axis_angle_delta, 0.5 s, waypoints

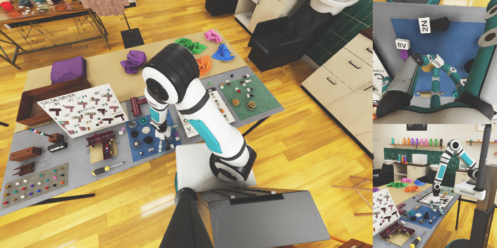R 308 301 849, 0 0 -100, 59 81 0, 23, tips 0 -15 148, 112 -37 129, 12 20 148, -10 17 146, -112 -37 129. Base. Camera 2 184 1687, 43 -4 -90, -10 -100 0

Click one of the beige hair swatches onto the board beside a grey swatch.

position: 7.7 -8.5 3.0; rotation: 0.00 0.00 -1.00 27.7; gripper: 0.8; thumb: 0.0 2.6 -1.6; index: 0.0 0.0 0.0; middle: -1.0 -1.8 -1.0; ring: 0.8 -1.8 -1.1; little: 0.0 0.0 0.0
